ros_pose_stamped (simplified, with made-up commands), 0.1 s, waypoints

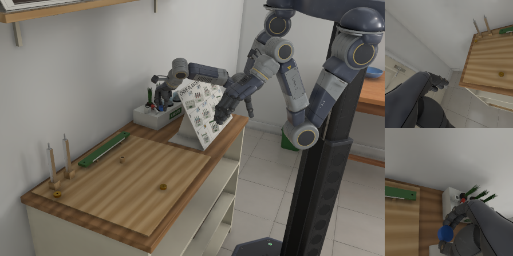R 500 -390 199, 0 0 -100, 23 -97 0, 25, tips 15 26 124, 24 67 125, 7 67 125, -10 42 58, -22 41 52. L 428 146 385, 0 0 -100, -100 0 0, 96, tips 15 12 123, 21 -106 124, 4 -106 125, -13 -107 122, -28 -104 102. Base. Camera 924 1025 835, -34 -83 -45, -93 35 5
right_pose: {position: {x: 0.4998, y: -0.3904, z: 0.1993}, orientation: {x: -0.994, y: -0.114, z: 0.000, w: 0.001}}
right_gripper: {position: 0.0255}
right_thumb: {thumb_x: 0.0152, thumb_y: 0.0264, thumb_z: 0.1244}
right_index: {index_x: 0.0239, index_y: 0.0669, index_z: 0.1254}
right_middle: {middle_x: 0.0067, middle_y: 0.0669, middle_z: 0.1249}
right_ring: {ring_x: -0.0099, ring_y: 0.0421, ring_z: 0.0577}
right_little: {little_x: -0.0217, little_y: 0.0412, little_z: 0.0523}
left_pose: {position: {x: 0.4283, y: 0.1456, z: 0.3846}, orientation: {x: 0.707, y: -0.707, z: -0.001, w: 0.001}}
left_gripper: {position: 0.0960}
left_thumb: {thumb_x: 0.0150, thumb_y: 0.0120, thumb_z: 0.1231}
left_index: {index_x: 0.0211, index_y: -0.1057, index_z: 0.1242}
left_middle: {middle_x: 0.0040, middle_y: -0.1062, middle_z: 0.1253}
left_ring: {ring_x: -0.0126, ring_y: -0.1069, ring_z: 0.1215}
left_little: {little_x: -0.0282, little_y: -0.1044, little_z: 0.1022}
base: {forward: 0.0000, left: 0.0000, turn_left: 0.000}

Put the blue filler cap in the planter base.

right_pose: {position: {x: 0.4822, y: -0.4372, z: 0.2093}, orientation: {x: -0.997, y: -0.074, z: 0.001, w: 0.002}}
right_gripper: {position: 0.0106}
right_thumb: {thumb_x: 0.0161, thumb_y: 0.0333, thumb_z: 0.1232}
right_index: {index_x: 0.0238, index_y: 0.0639, index_z: 0.1248}
right_middle: {middle_x: 0.0066, middle_y: 0.0649, middle_z: 0.1242}
right_ring: {ring_x: -0.0099, ring_y: 0.0424, ring_z: 0.0575}
right_little: {little_x: -0.0215, little_y: 0.0412, little_z: 0.0520}
left_pose: {position: {x: 0.4286, y: 0.1450, z: 0.3846}, orientation: {x: 0.707, y: -0.707, z: -0.001, w: 0.001}}
base: {forward: -0.0001, left: 0.0001, turn_left: 0.000}
